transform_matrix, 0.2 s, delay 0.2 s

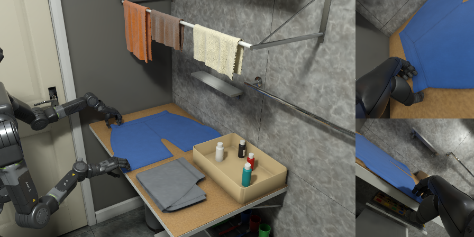R 482 -68 797, 64 0 -77, 77 0 64, 46, tips 15 16 124, 21 77 125, 4 78 125, -12 78 122, -27 80 109. L 611 365 816, 5 0 -100, -100 -1 -5, 46, tips 15 -16 124, 21 -77 126, 4 -78 125, -12 -78 122, -28 -80 109. Base. Camera 25 -1398 1806, 45 76 -46, 86 -51 -1
right matrix: 0.000 0.767 0.641 0.482 1.000 0.002 -0.003 -0.068 -0.003 0.641 -0.767 0.797; gripper: 0.046; thumb: 0.015 0.016 0.124; index: 0.021 0.077 0.125; middle: 0.004 0.078 0.125; ring: -0.012 0.078 0.122; little: -0.027 0.080 0.109
left matrix: 0.005 -0.999 0.053 0.611 -1.000 -0.005 -0.002 0.365 0.003 -0.053 -0.999 0.816; gripper: 0.046; thumb: 0.015 -0.016 0.124; index: 0.021 -0.077 0.126; middle: 0.004 -0.078 0.125; ring: -0.012 -0.078 0.122; little: -0.028 -0.080 0.109
base: 0.000 0.000 0.000

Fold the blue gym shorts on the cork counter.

right matrix: 0.000 0.768 0.641 0.482 1.000 0.002 -0.002 -0.068 -0.003 0.641 -0.768 0.793; thumb: 0.015 0.016 0.125; index: 0.021 0.078 0.126; middle: 0.004 0.078 0.126; ring: -0.012 0.077 0.122
left matrix: 0.005 -0.999 0.053 0.610 -1.000 -0.006 -0.002 0.365 0.003 -0.053 -0.999 0.811; thumb: 0.015 -0.017 0.124; index: 0.021 -0.078 0.126; little: -0.028 -0.080 0.110
